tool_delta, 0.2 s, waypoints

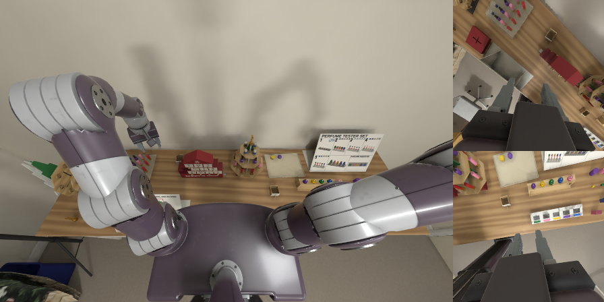R 475 601 169, 0 97 26, 100 0 0, 30. L -337 552 385, -13 99 3, 87 10 49, 56. Base. Head 0 57. Camera 1036, 0 84 54, 100 0 0

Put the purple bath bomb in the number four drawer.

R500500500 L485465544511490475500 B500500500
